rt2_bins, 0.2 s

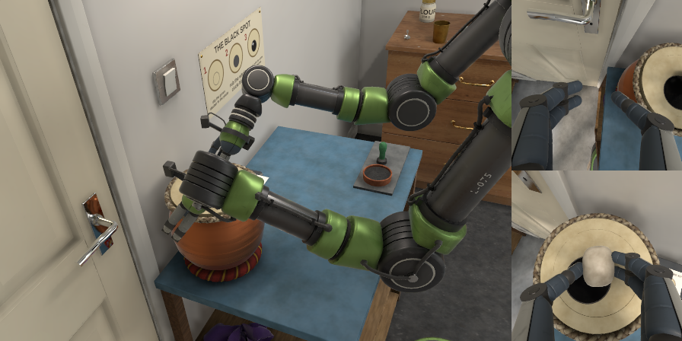R 711 76 1012, 52 25 -82, 42 -91 -1, 34, tips 0 -24 143, 12 27 146, -12 27 146. L 652 287 1051, 57 1 -82, 2 -100 0, 40, tips 0 29 145, 12 -28 147, -12 -28 147. Base. Camera 165 861 1684, 39 -72 -58, -90 -42 -8

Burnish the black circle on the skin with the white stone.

0 105 105 139 128 128 128 216 128 128 128 128 128 128 128 128 128 127 128 128 128 128 128 174 128 128 128 128 128 128 128 128 128 128 128 128
